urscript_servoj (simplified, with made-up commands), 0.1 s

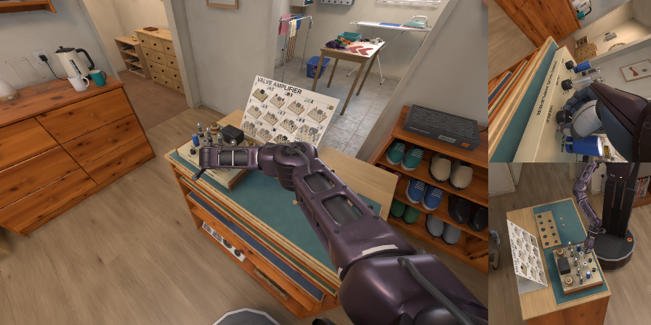R joints 78 8 -105 62 37 -55 54, 655 -10 80, 19 -33 -93, 94 33 7, 18, tips 12 23 104, 19 54 105, 6 53 105, -8 36 47, -18 35 43. Torso joints 758. Base. Head -11 46. Camera 131 -18 621, 68 -14 -72, -20 -98 0
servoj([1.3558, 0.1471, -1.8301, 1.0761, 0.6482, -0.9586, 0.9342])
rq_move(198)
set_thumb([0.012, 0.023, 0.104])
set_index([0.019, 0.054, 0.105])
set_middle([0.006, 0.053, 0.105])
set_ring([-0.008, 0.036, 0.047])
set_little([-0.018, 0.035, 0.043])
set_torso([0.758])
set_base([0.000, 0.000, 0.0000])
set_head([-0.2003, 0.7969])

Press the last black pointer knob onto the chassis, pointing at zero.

servoj([1.3458, 0.1412, -1.8309, 1.0618, 0.6415, -0.9502, 0.9353])
rq_move(244)
set_thumb([0.014, 0.037, 0.100])
set_index([0.018, 0.047, 0.103])
set_middle([0.005, 0.046, 0.102])
set_ring([-0.009, 0.035, 0.047])
